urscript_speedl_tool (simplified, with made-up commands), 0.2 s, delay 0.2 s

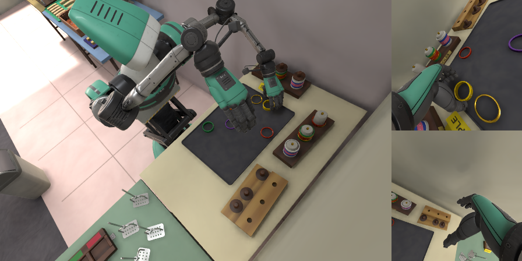R 11 514 355, 0 100 0, 62 0 -79, 96, tips 15 -12 123, 21 106 124, 4 106 125, -13 107 122, -28 104 102. L 181 938 678, 0 100 0, -26 0 97, 69, tips 15 -4 124, 21 -89 125, 4 -89 126, -12 -89 122, -27 -88 109. Base. Camera 985, -17 85 50, 98 20 0

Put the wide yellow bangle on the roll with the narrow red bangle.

right: speedl(in_tool([0.000, 0.000, 0.000, 0.00, 0.00, 0.00]), a=5)
right: rq_move(0)
right: set_thumb([0.000, 0.000, 0.000])
right: set_index([0.000, 0.000, 0.000])
right: set_middle([0.000, 0.000, 0.000])
right: set_ring([0.000, 0.000, 0.000])
right: set_little([0.000, 0.000, 0.000])
left: speedl(in_tool([0.000, 0.000, 0.000, 0.00, 0.00, 0.00]), a=5)
left: rq_move(69)
left: set_thumb([0.000, 0.000, 0.000])
left: set_index([0.000, 0.000, 0.000])
left: set_middle([0.000, 0.000, 0.000])
left: set_ring([0.000, 0.000, 0.000])
left: set_little([0.000, 0.000, 0.000])
set_base([0.000, 0.000, 0.00])
